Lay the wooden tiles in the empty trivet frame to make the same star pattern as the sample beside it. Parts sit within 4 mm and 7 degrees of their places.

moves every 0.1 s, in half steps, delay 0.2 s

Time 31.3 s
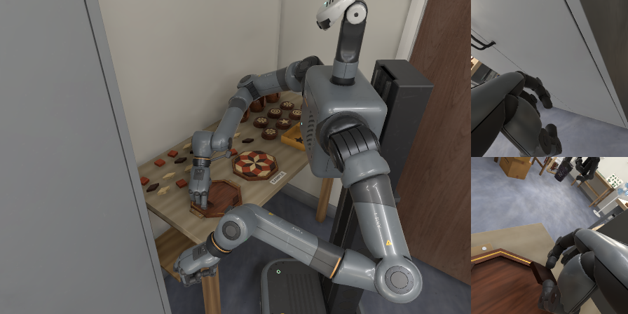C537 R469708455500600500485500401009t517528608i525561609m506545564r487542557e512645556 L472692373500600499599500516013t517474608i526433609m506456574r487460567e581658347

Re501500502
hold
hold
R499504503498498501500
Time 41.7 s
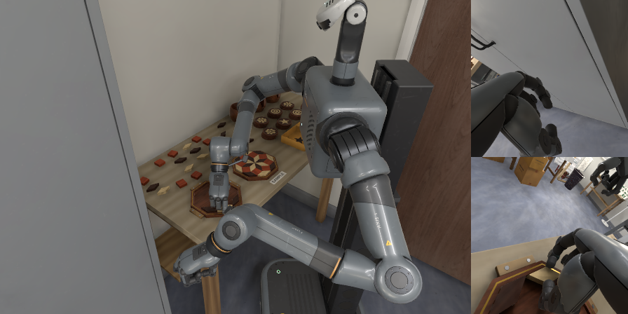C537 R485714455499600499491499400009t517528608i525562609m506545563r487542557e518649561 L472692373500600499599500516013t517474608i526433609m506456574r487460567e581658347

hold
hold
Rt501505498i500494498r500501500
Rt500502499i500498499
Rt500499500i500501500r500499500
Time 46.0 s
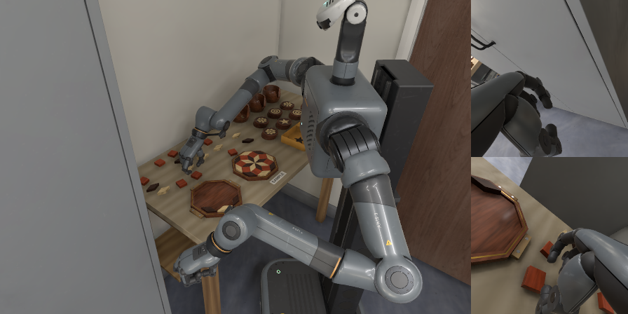C537 R454711507499600500432499427021t517520608i526572609m506544575r487540566e535635580 L472692373500600499599500516013t517474608i526433609m506456574r487460567e581658347

R501512502
hold
hold
Rt501503500i500497500
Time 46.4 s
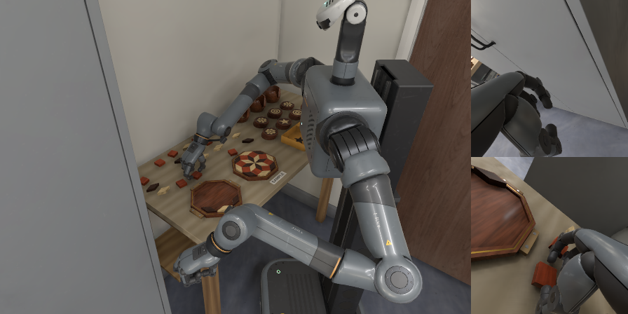C537 R454716506499600499432499427021t517520608i526572609m506544575r487540566e535638579 L472692373500600499599500516013t517474608i526433609m506456574r487460567e581658347

Rt500505500i499495500
hold
Rt500503500i500495500
Rt500499499i500499499
Rt501501499i500497498m500500498r500500499
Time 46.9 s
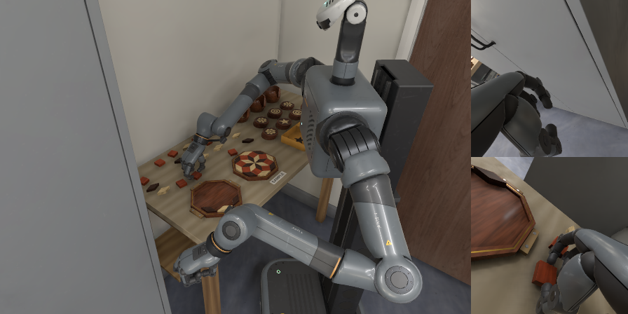C537 R454716506499600499432499427016t517524608i526568609m506544575r487540566e535638579 L472692373500600499599500516013t517474608i526433609m506456574r487460567e581658347

Rm500500497r500500497
Rt501504499i500496499m500500497
Rt500504499m500500497r500500497
Rt500505499i499494499m500500497r500500497
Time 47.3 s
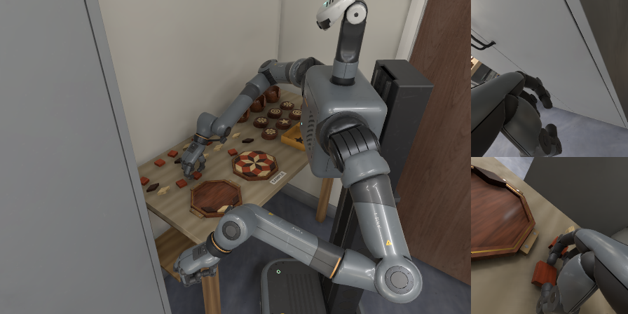C537 R454716506499600499432499427015t518524607i526567608m506544573r487540564e535638579 L472692373500600499599500516013t517474608i526433609m506456574r487460567e581658347

Ri499493498m500500497
R500500500t500506498m500500497r500500497
R500490500t500507498i499492497m500500497
R501474497
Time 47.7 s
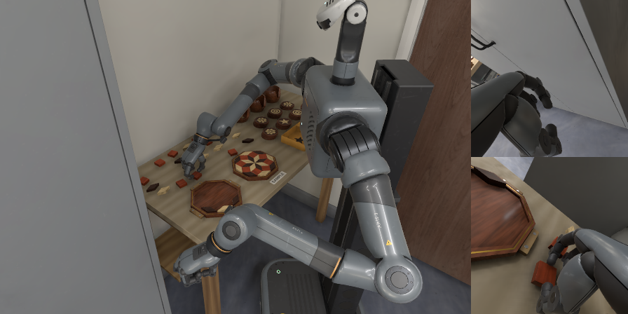C537 R454716506499600499432499427015t517524608i526567609m506544569r487540561e535638579 L472692373500600499599500516013t517474608i526433609m506456574r487460567e581658347

R510456481500502500500t501508497m500500497r500501498
R522448461500504500500
R533460436500506500500
R542478415500508500500m500501498r500501499
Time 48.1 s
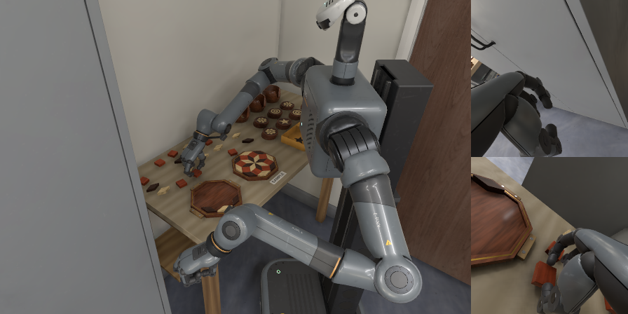C537 R455710504499600499431499427015t517524608i526567609m506544566r487541559e536636579 L472692373500600499599500516013t517474608i526433609m506456574r487460567e581658347

R545490407500508500500
R546498406500506500500
R547504408500506500500
R548508409500506500500e483560452
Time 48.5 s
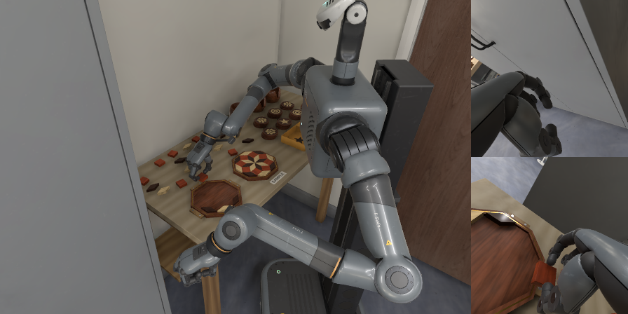C537 R463705488499600499428499431015t517524608i526567610m506545563r487542557e535643576 L472692373500600499599500516013t517474608i526433609m506456574r487460567e581658347

R542512415500506500500e484554450
R538516424498506501500e488550449
R527516446e495538462
R517512468500502500500
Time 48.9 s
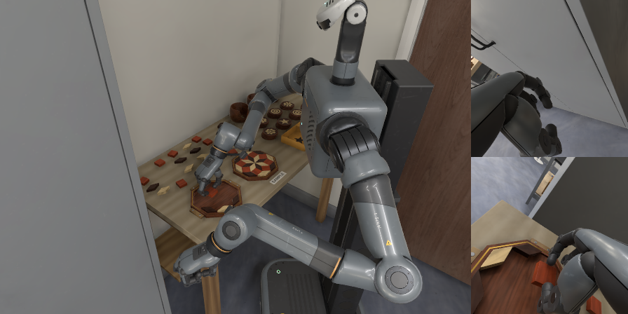C537 R474707466499600499424499435015t517524608i526567610m506545563r487542557e531658563 L472692373500600499599500516013t517474608i526433609m506456574r487460567e581657347

R508506486
hold
hold
hold
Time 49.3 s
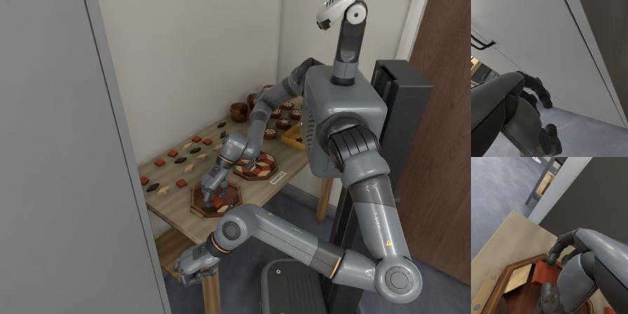C537 R477709460499600499423499436015t517524608i526567610m506545563r487542557e531662560 L472692373500600499599500516013t517474608i526433609m506456574r487460567e581658347

R500504500500502500500
R500510500501504502500
R500514500
R500516500
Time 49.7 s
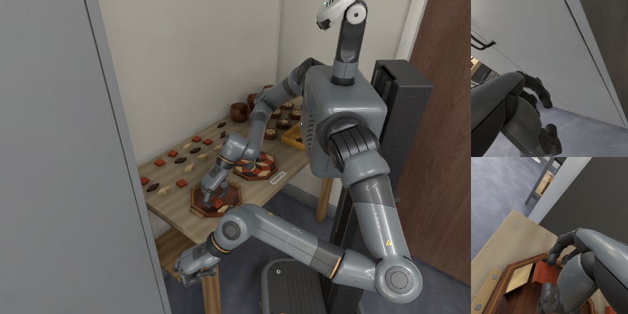C537 R477710460499600499422499437015t517524608i526567610m506545563r487542557e531662560 L472692373500600499599500516013t517474608i526433609m506456574r487460567e581658347

R499514498
R500512496
R500508496
hold
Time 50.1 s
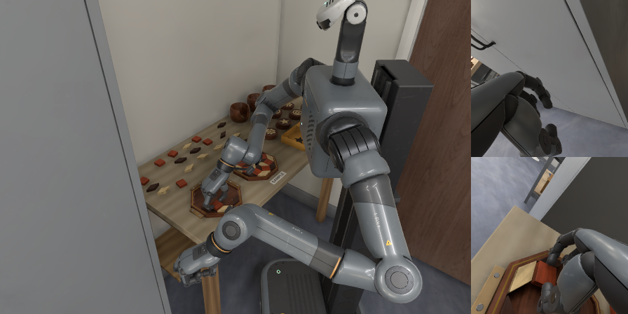C537 R477713459498600500422498438015t517524608i526567610m506545563r487542557e532664559 L472692373500600499599500516013t517474608i526433609m506456574r487460567e581658347

hold
Rt501506498i499493497
Rt501502499i500498499
Rt500499500i500501500
Rt500498500
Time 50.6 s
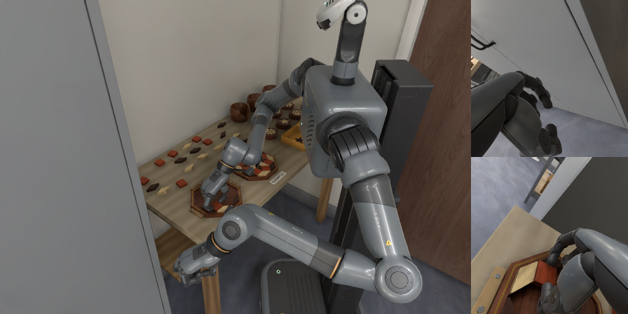C537 R477713459498600499422498438016t517524608i526567609m506545563r487542557e532664558 L472692373500600499599500516013t517474608i526433609m506456574r487460567e581658347

Rt499497500i500503500
Rt500497500
Ri500504500
hold
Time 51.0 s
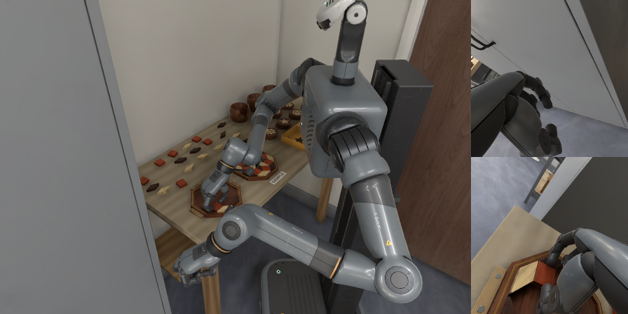C537 R477713459498600499422498438019t517522608i526569609m506545563r487542557e532664558 L472692373500600499599500516013t517474608i526433609m506456574r487460567e581658347

Ri500503501
hold
hold
R500488500
R497476504500502500500t500499500i500502500
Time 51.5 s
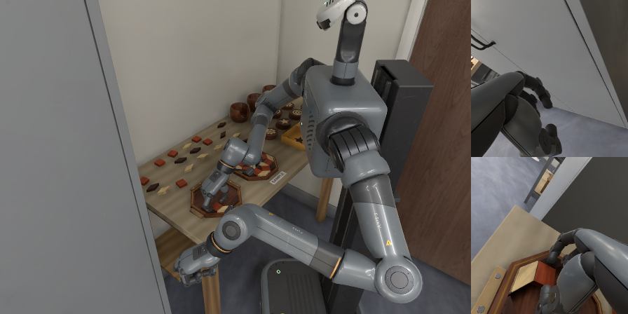C537 R477713459498600499422498438022t517520608i526572609m506545563r487542557e532664558 L472692373500600499599500516013t517474608i526433609m506456574r487460567e581658347

R480462518500506500500m500499503r500499503
R463456536500508500500m500499507r500499505
R444470556500510500500i500499500m500498507r500498506
R432486567500510500500m500500507r500499505
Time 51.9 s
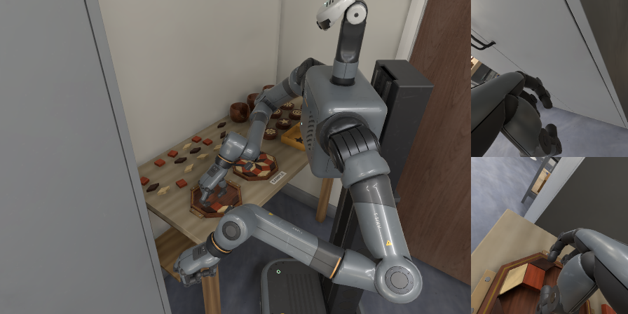C537 R473706463498600499420498441023t517519608i526574610m506544566r487541560e530661561 L472692373500600499599500516013t517474608i526433609m506456574r487460567e581658347

R426496573502510499500m500500505r500499504
R426500573502510499500r500500503e493464524
R426502573499512498500m500500502
R426504573499512498500
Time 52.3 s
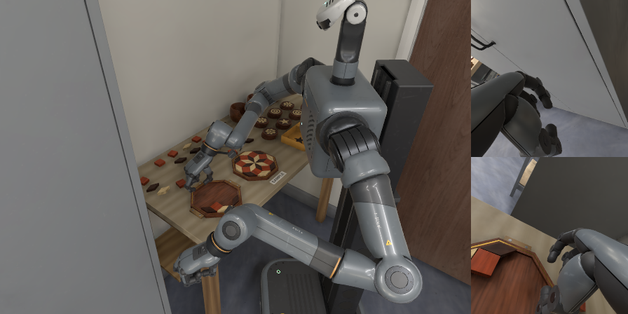C537 R460704476499600500416499446022t517519608i526573610m506543573r487540565e530656565 L472692373500600499599500516013t517474608i526433609m506456574r487460567e581658347

R432510567500510500500
R440514561500508500500
R456512545500506500500
R473508526501504502500
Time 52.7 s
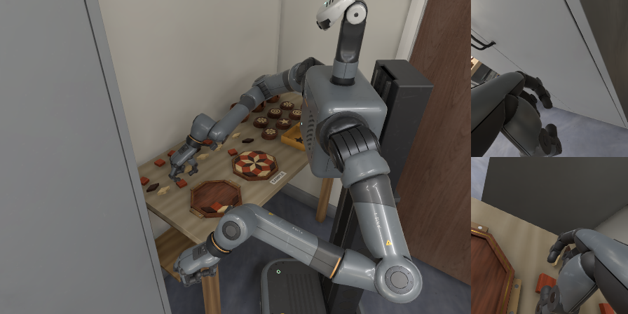C537 R443706493500600499412500453022t517519608i526573610m506543575r487540566e528649569 L472692373500600499599500516013t517474608i526433609m506456574r487460567e581658347

R490504510
R499502503500502500500
hold
R500500500
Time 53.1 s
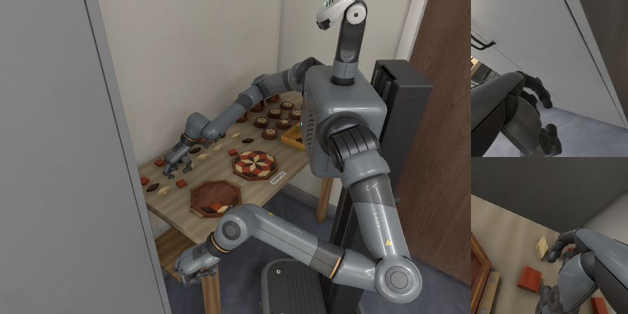C537 R440707496499600500411499455022t517519608i526573610m506543575r487540566e528649569 L472692373500600499599500516013t517474608i526433609m506456574r487460567e581658347

R500500500
R503506496
R504514491
R506526490
R506536490501500502500
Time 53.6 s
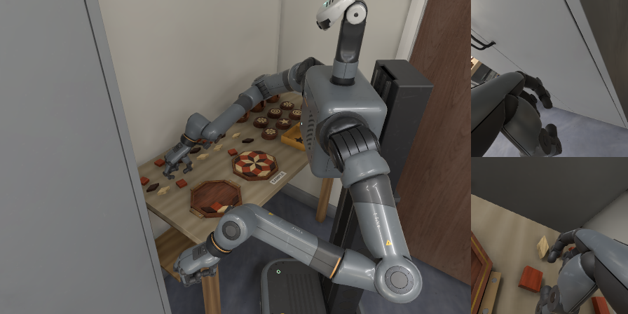C537 R440709496500600500410499455022t517519608i526573610m506543575r487540566e528650568 L472692373500600499599500516013t517474608i526433609m506456574r487460567e581658347

R503532494
R501522497
hold
R500504500
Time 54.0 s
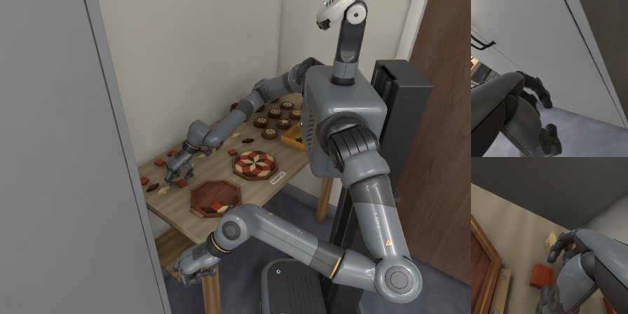C537 R441715494499600500411499455022t517519608i526573610m506543575r487540566e529654566 L472692373500600499599500516013t517474608i526433609m506456574r487460567e581658347

hold
Rt500505500i499494500
hold
Ri499494499
Ri499494499
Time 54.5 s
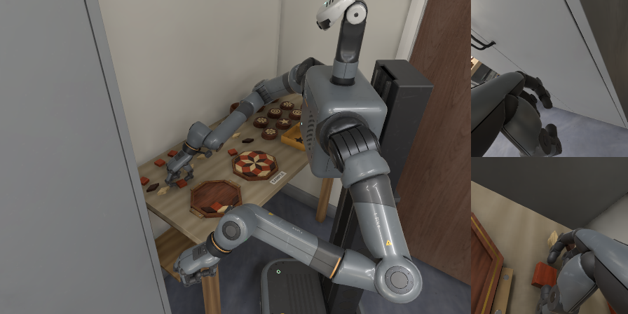C537 R441716494499600500411499455017t517523608i526568610m506543575r487540566e529654566 L472692373500600499599500516013t517474608i526433609m506456574r487460567e581658347

Rt501500499i500497499
Rt501502498i500496498m500500498r500500498
Rt501504498m500500497r500500497
Rt501506499i500494498m500500497
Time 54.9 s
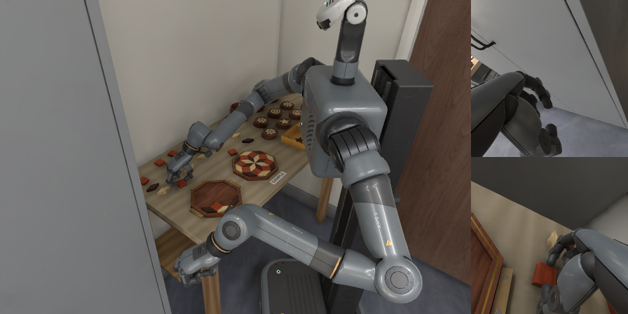C537 R441716494499600500411499455016t517522608i526566609m506543575r487540566e529654566 L472692373500600499599500516013t517474608i526433609m506456574r487460567e581658347

Rt500506498i499493497m500500497r500500497
Rt500506498i499492497m500500497r500500497
Rt500507497i499491496m500500497
R501494502m500500497r500500497
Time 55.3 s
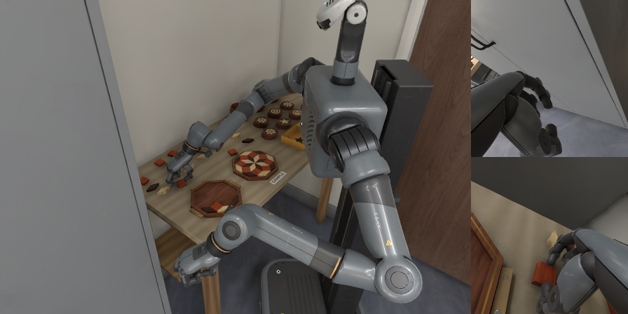C537 R441716494499600500411499455015t517524608i526567609m506544570r487540562e529654566 L472692373500600499599500516013t517474608i526433609m506456574r487460567e581658347

R501480502
R512464493500506500500m500500497r500501497
R531448478500516500500e507494508
R556452465502524499500
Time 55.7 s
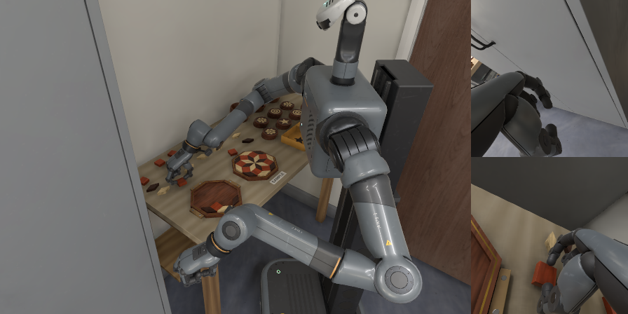C537 R442712494499600500410499457015t517524608i526567609m506544567r487541559e529653567 L472692373500600499599500516013t517474608i526433609m506456574r487460567e581658347

R577470453502528499500m500501498r500501499
R591490445500530500500
R594498443500530500500
R594502443500528500500
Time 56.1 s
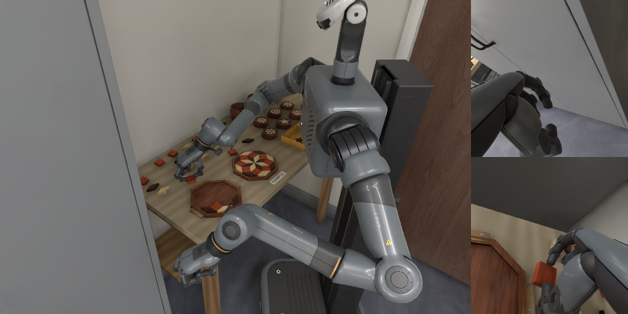C537 R457705484499600501403499476015t517524608i526567609m506544564r487542557e533658565 L472692373500600499599500516013t517474608i526433609m506456574r487460567e581657347

R592504443500528500500e514550456
R588510444500528500500e511548450
R582518450502526499500
R566518459502522499500
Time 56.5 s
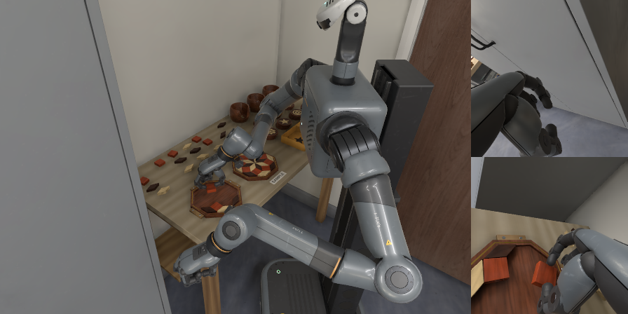C537 R477706472498600500400498497015t517524608i526567609m506545564r487542557e537669556 L472692373500600499599500516013t517474608i526433609m506456574r487460567e581658347

R546516472500514500500
R525510486500508500500
R509506495
hold
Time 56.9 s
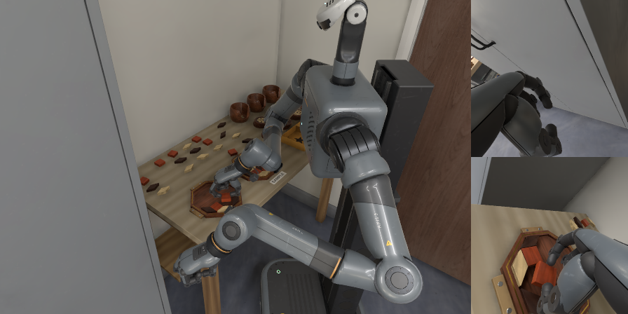C537 R488709466498600501400498509015t517524608i526567609m506545564r487542557e541676549 L472692373500600499599500516013t517474608i526433609m506456574r487460567e581658347

hold
hold
R501502497502500499500
R500506496502502499500
R501510497502502499500
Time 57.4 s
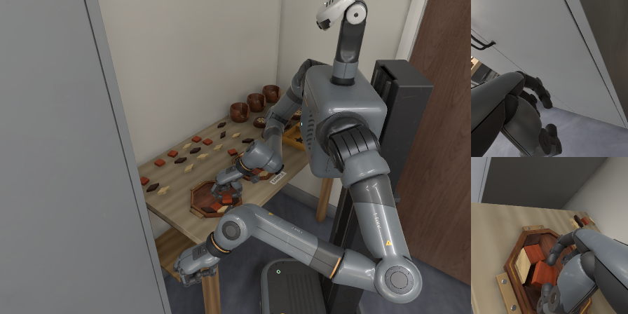C537 R488709466498600501400498510015t517524608i526567609m506545564r487542557e541676548 L472692373500600499599500516013t517474608i526433609m506456574r487460567e581658347

R500514500
R501516497
R502514495
R503508496
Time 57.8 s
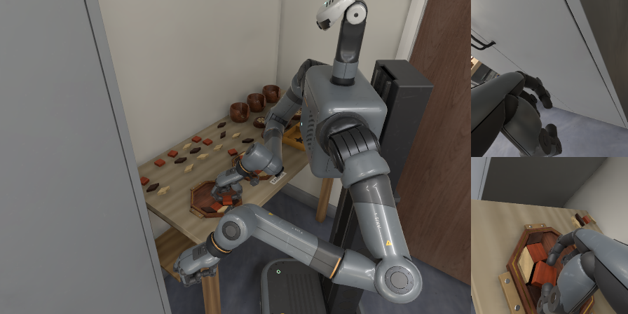C537 R488711465499600502401499511015t517524608i526567609m506545564r487542557e541676547 L472692373500600499599500516013t517474608i526433609m506456574r487460567e581658347

hold
R502500499
hold
hold
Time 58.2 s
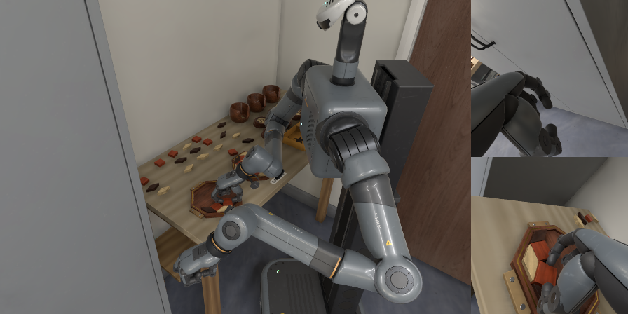C537 R488713464499600502401499511015t517524608i526567609m506545564r487542557e541677546 L472692373500600499599500516013t517474608i526433609m506456574r487460567e581658347

hold
Rt501504499i500495499
Rt501500500i500499500
Rt500499500i500501500
Rt500498500i500502500
Rt499497500i500503500
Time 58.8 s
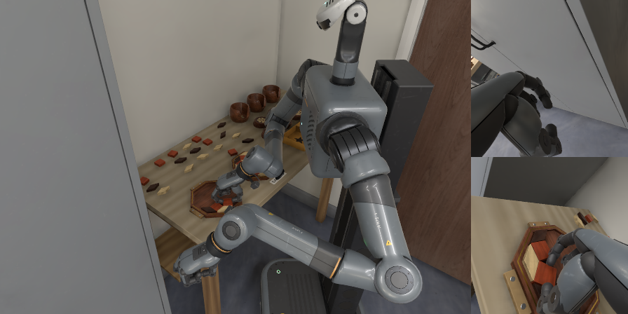C537 R488713464499600502401499511016t517523608i526567610m506545564r487542557e541677546 L472692373500600499599500516013t517474608i526433609m506456574r487460567e581658347

Rt500498500i500504500m500499504r500499504
Ri500503499m500499506r500499505
hold
Rm500500504r500499503
